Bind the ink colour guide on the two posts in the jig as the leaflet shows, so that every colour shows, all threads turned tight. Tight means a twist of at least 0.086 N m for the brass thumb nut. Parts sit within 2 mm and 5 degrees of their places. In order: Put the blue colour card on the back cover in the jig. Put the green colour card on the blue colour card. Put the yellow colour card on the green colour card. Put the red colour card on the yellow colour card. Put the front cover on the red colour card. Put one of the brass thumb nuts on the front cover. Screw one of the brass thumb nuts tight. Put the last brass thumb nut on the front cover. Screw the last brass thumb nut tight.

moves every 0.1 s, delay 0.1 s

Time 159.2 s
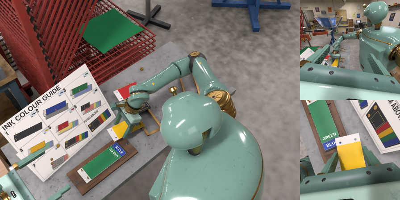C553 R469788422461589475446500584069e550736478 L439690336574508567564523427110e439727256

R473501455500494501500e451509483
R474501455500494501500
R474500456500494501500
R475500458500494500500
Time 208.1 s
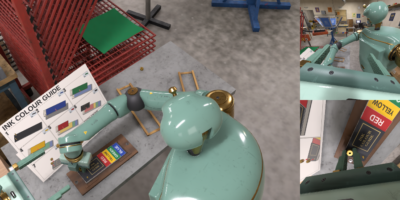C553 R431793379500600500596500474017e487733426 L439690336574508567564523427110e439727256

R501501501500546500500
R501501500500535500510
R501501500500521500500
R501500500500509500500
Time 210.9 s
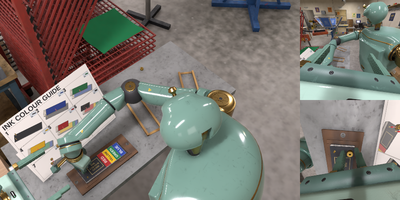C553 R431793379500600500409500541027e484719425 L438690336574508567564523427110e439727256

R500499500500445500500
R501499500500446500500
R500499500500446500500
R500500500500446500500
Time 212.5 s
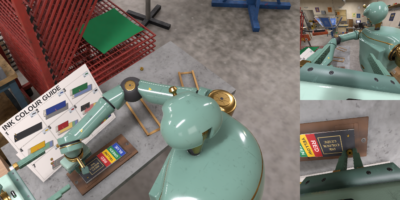C553 R431793380500600501429501429017e484715424 L439690336574508567564523427110e439727256

R500500498499556501500
R499500498499556501500
R499500498499556500500
R499500498499556500500e501510502
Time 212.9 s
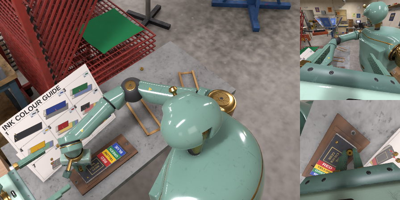C553 R432793380501600500400501503017e484717425 L439690336574508567564523427110e439727256

R499500498500556501500
R498500498500556501500
R498500498499556501500
R498500498499555501500
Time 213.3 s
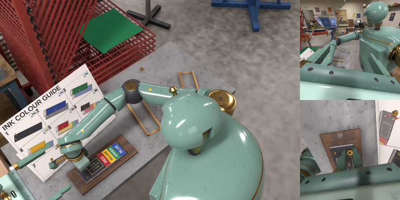C553 R432793379501600500434500575017e485720425 L439690336574508567564523427110e439727256

R498500499500555501500
R498500499500557501500
R498501499499556501500
R498501500499556501500e501512501
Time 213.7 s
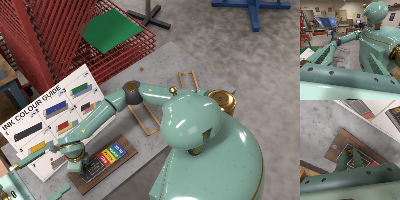C553 R432793379500600500509500600017e485722426 L439690336574508567564523427110e439727256

R498501500500556500500
R498501500500556500500
R498501500500556501500
R499501500500555501500
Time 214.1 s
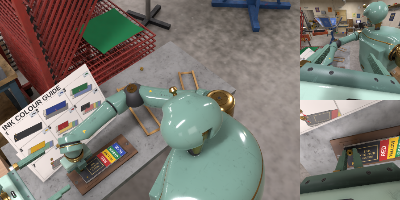C553 R432793379500600500579500561017e486726426 L439690336574508567564523427110e439727256

R499501500500555500500
R499501501500556500500e502514499
R500501501500556500500
R500501501500557500500
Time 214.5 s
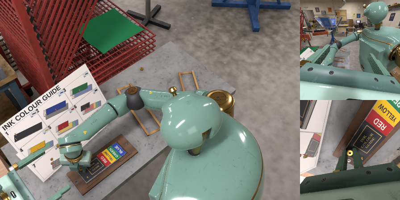C553 R431793379500600500599500486017e486731426 L439690336574508567564523427110e439727256

R500501501500554500500
R501501501500545500500
R501501500500535500510
R501501500500521500500
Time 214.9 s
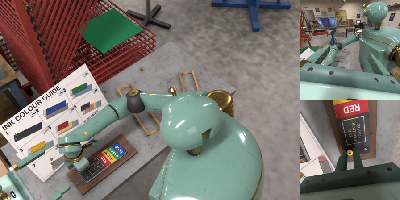C553 R431793379500600500566500425017e487735425 L438690336574508567564523427110e439727256

R501501500500509500500
hold
hold
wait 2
R500499500500488500500
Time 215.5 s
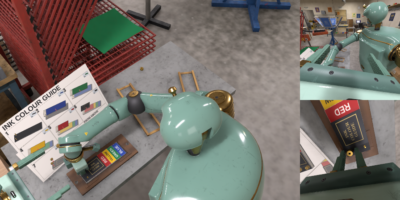C553 R431793379500600500555500417027e487736425 L439690336574508567564523427110e439727256

R500499500500474500500
R500499500500461500500
R500499500499453501500
R500499500499448500500
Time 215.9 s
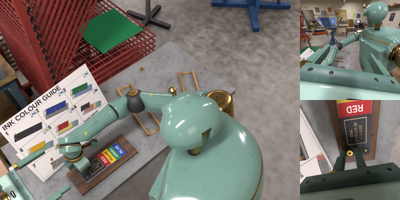C553 R431793379500600501580500441027e487734425 L439690336574508567564523427110e439727256

R500499500500447500500
R500499500500447500500
R501499500500447501500
R501499500500447501500
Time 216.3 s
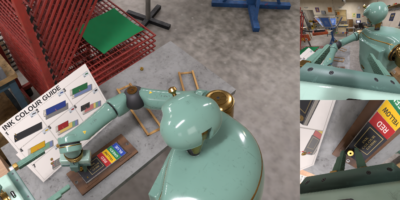C553 R431793379500600500599500515027e486729426 L438690336574508567564523427110e439727256

R500499500500447500500
R500499500500447500500
R500499500500448500500
R501499500500447500500e499495499
